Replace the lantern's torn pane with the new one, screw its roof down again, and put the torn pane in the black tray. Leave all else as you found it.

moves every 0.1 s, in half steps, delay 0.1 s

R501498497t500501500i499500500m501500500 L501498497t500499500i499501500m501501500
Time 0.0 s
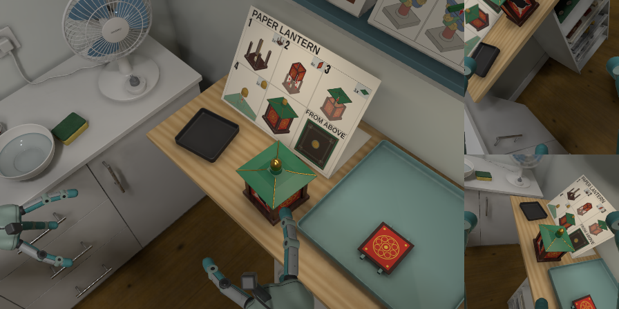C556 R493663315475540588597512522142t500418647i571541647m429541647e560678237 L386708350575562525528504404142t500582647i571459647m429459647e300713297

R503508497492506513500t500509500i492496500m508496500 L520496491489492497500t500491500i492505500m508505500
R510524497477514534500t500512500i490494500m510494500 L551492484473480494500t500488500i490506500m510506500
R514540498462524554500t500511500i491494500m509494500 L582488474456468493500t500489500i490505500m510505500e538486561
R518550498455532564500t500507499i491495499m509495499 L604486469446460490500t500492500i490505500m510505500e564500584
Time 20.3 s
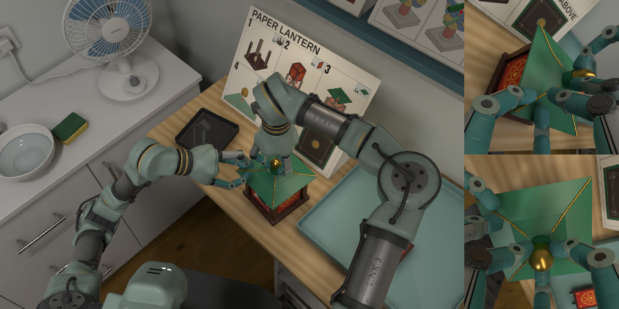C556 R503715390500600500600500507020t500482646i516509646m485510646e554659341 L484722392583552519551415511014t500515646i513492646m487493646e390743368

R500496498500338500500 Lm496482504
R500496498500370500500
R500496498500410500500t500513494i483491491m518489490 Li500499501
R500496498500448500500t500505498i494497497m506496497 Lm496482504
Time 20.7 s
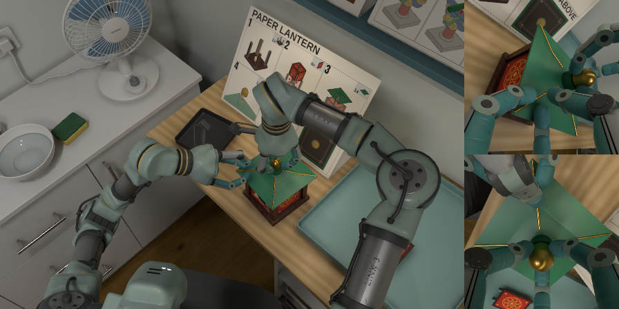C556 R503715390500600500564500577020t500482646i516509646m485510646e553656341 L484722392583552519551415511014t500515646i513492646m487493646e390743368

R500498498500472500500t500499500i501500500m499500500
R500498498500494500500t500498500i502501500m499501500
R500498498500516500500t500497500i502501500m498501500
R502498498500562500500i502501500
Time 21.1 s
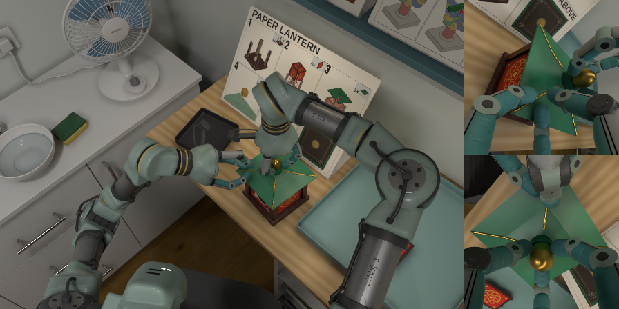C556 R502715390500600500550500586025t500479646i518510646m482511647e553656340 L484722392583552519551415511014t500515646i513492647m487493647e390743368

R502498498500606500500e503516506 Li500499500
R502498498500642500500m499501500 Lm496481503
R500500498500658500500t500499500i502501500m498501500
R500500498500664500500
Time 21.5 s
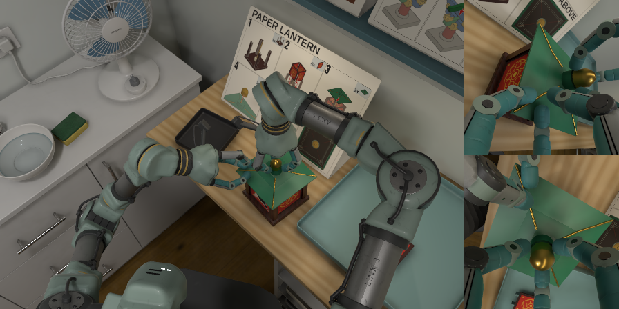C556 R503715390500600500587500549028t500478646i519511646m481512647e553657341 L484722392583552519551415511014t500515646i513492647m487493647e390743368

R500500498500666500500t500498501
R502498498500668500500m499500500 Lm495481503
R502498498500668500500
R502498500500668500500e503528510
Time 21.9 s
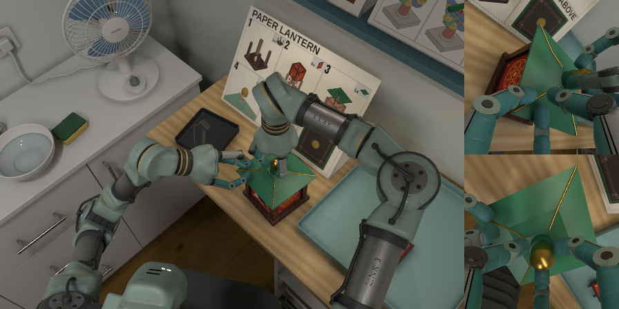C556 R502715390500600500593500463032t500476647i521512646m479512647e553659342 L484722392583552519551415511014t500515646i513492647m487493646e390743368

R500498500500666500500
R500498500500666500500
R500498498500666500500
R500498498500668500500 Lm495481504
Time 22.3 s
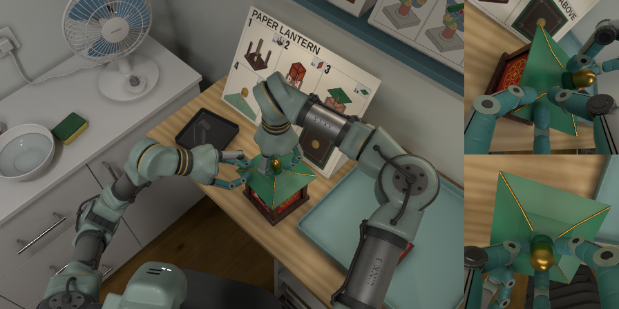C556 R503715390500600500530500405032t500476647i521512646m479512647e554663343 L484722392583552519551415511014t500515646i513492647m487493646e390743368

R500498498500668500500
R500498498500668500500
R500498498500666500500
R500498498500666500500 Lm495480504
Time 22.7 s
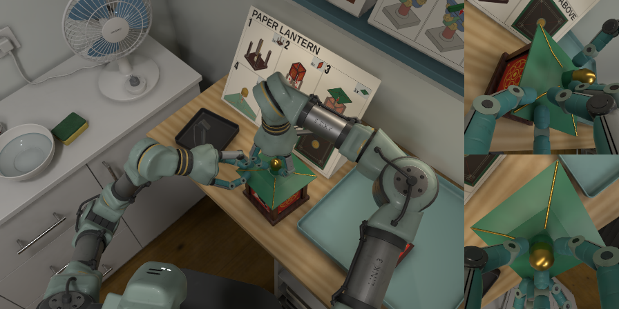C556 R502715390500600500444500417032t500476647i521512646m479512647e555666344 L484722392583552519551415511014t500515646i513492647m487493646e390743368

R500498498500666500500e496536513 Li501499500
R502498498498668500500
R502500498498668500500
R502500498500668500500 Li500501500
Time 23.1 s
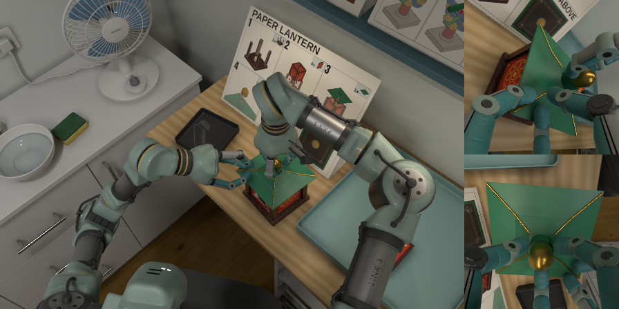C556 R503715390500600500400500491032t500476647i521512646m479512647e555671345 L484722392583552519551415511014t500515646i513492646m487493646e390743368

R500498500500662500500
R500498498500638500500
R500498498500610500500t500505500i497498500m504497500
R500500498500576500500t500506500i496498500m505497500
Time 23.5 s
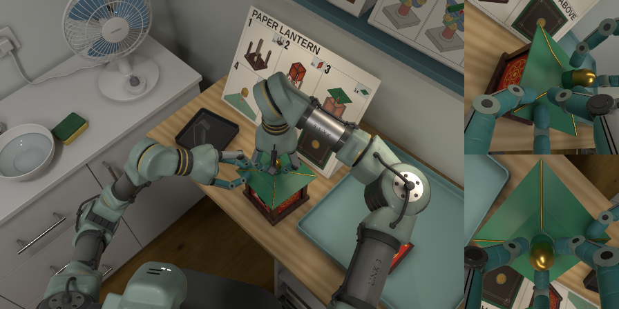C556 R503715390500600500426500567032t500476647i521512646m479512647e554676346 L484722392583552519551415511014t500515646i513493646m487493646e390743368

R500498498500548500500t500506500i496498500m505497500
R500498498500526500500t500505499i496498500m501499499
Rt500504498i496498498m505497497
Rt500511495i487493493m515491492
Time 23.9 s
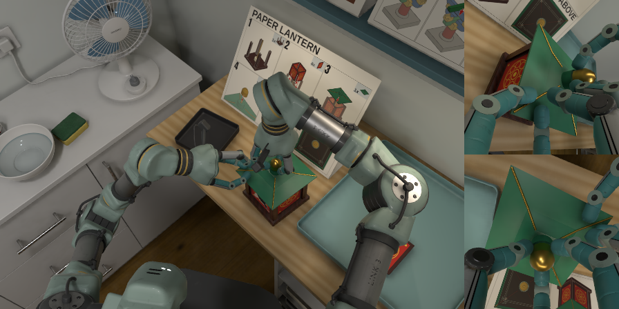C556 R503715390500600500447500585024t500481647i518510647m482511647e554678347 L484722392583552519551415511014t500515646i513493646m487493646e390743368

Rt500514493i483490490m519488489 Lm494480504
Ri484491491m518489490
hold
R500496500500488500500t500512495i485493493m516491492
R500496500500468500500t500511495i487493493m515491492
R500496500500432500500t500510495i487494494m515492493
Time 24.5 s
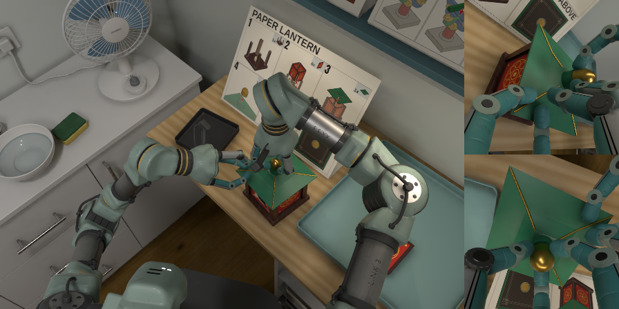C556 R503715390500600500447500585021t500482646i516509646m483510646e554678347 L484722392583552519551415511014t500515646i513493646m487493646e390743368

R500496498500392502500i488494494m514492493
R500496498500360502500 Lm494479504
R500496498502342502500t500510496i489494495m513493494e503474493
R500496498502336500500t500511495i487494494m515492493
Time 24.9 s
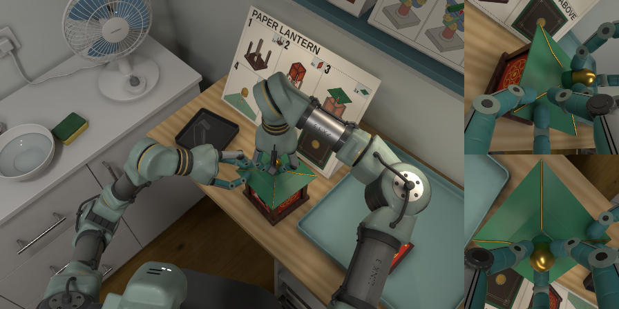C556 R503715390500600500415500553021t500482646i516509646m483509646e554675346 L484722392583552519551415511014t500515646i513493646m487493646e390743368

R500496498502334500500t500512495i486493493m516491492
R500496498500334500500t500514494i484492492m518491491
R500496498500334500500 Lm493479504
R500496498500334500500t500513494i485492492
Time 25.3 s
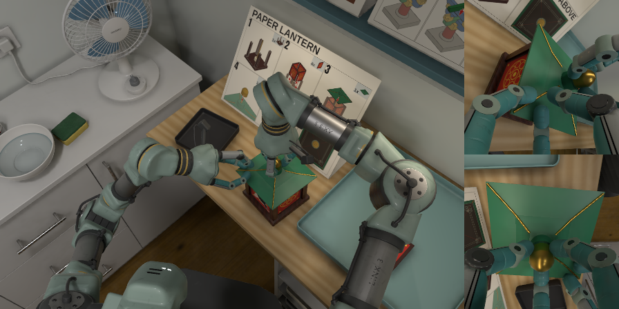C556 R503715390500600500405500468021t500482646i516509646m483509647e555670345 L484722392583552519551415511014t500515646i513493646m487492646e390742368

R500498498500332500500
R500496498502332500500
R500498498500332500500e495480495
R500496498502334500500
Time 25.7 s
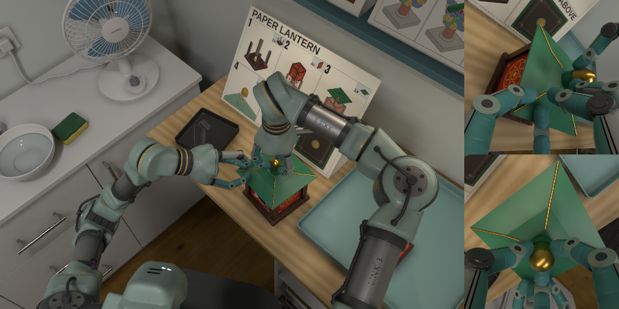C556 R503715390500600500465500406021t500482646i517509646m484510647e554665343 L484722392583552519551415511014t500515646i513493646m487493646e390742368

R500498498500334500500
R500496498500334500500
R500496498500332500500 L502508498
R500496498500332500500m516490491
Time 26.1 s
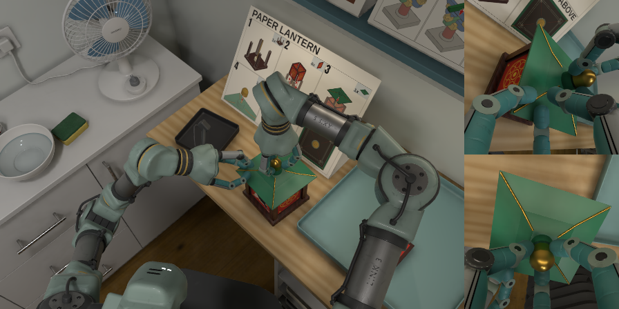C556 R503715390500600500550500414021t500482646i517509646m484510647e554662342 L484722392583552519551415511014t500515646i513493646m487493646e390743368

R502498498502332500500
R502498498502334500500 Lm493479504
R502498498502334500500
R502496498500334500500e498494498
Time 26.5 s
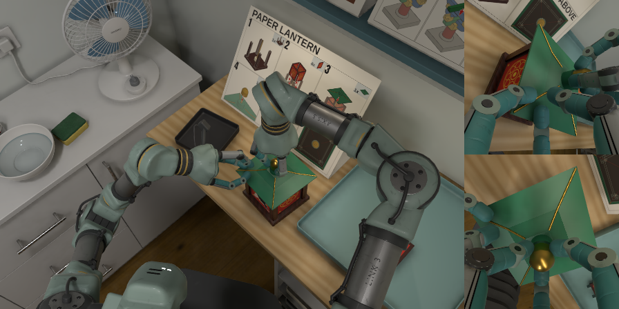C556 R502715390500600500599500485021t500482646i517509646m484509647e553658341 L484722392583552519551415511014t500515646i513493646m487492647e390743369

R500496498500332500500
R500496498500352500500
R500498498500388500500
R500498498500430500500t500507497i492496496m509495496 Lm492479504
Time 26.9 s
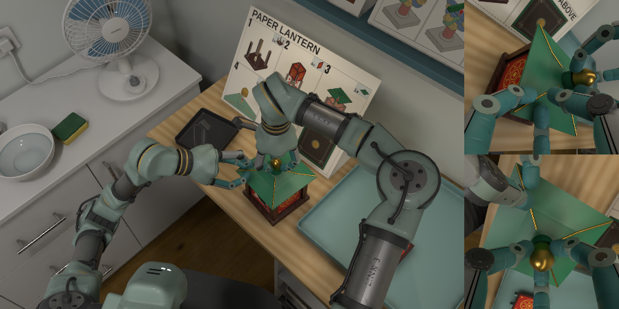C556 R502715390500600500575500567021t500482646i517509646m484509647e553657341 L484722392583552519551415511014t500515646i513493646m487492647e390743368

R500498498500460500500t500499500i500499500m501500500
R502496498500484500500t500498500i501501500m499501500 L502508498
R502498498500502500500t500497500i502501500m498501500
R502498498500538500500t500497500i503502500m497502500
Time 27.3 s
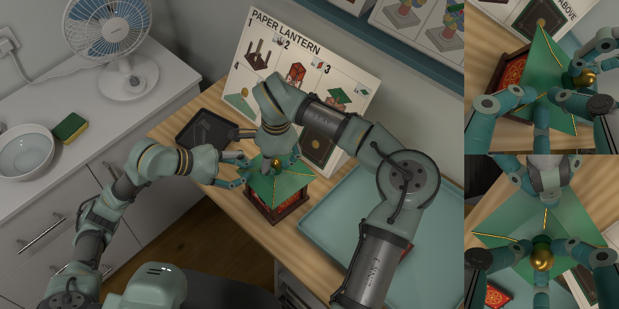C556 R502715390500600500550500587024t500480647i518510646m482510647e553656341 L484722392583552519551415511014t500515646i513493646m487492647e390743368

R500498498500586500500t500497500
R500498498500628500500m498501500
R500498500500652500500t500498500
R500498500500662500500
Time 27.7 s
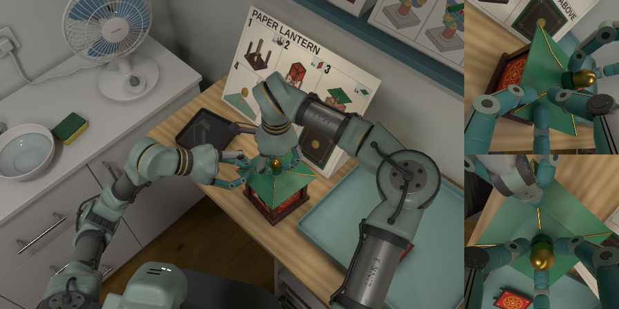C556 R503715390500600500576500566031t500477647i521512646m480512647e553657341 L484722392583552519551415511014t500515646i513493646m487492647e390743369

R502498500500666500500
R500498498500668500500
R502498498500668500500e505524507
R500498498500666500500 Lm493480504
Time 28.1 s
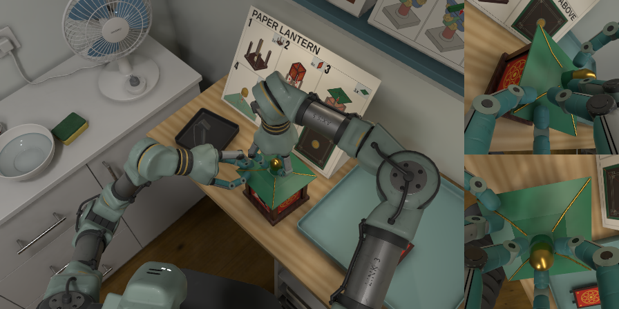C556 R503715390500600500599500484032t500475647i521512646m479512647e553658341 L484722392583552519551415511014t500515646i513493646m487492647e390743369

R500498498500666500500
R500498498500666500500
R500496498500668500500
R502498498500668500500
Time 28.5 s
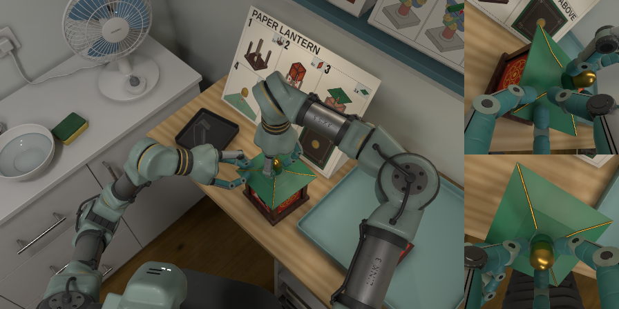C556 R502715390500600500550500414032t500475647i521512646m479512647e554662342 L484722392583552519551415511014t500515646i513493646m487492647e390742368

R502498498500668500500
R502498498500666500500
R500498498500666500500e499532510
R500498498500666500500
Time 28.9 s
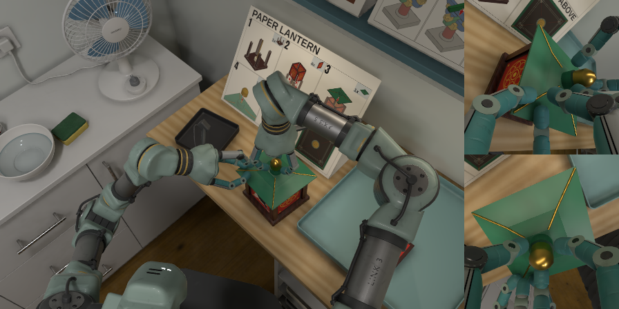C556 R503715390500600500464500407032t500475647i521512646m479512647e554665343 L484722392583552519551415511014t500515646i513493646m487492647e390742368

R500498498500666500500
R500498498500668500500
R500498498500668500500
R500498498500668500500
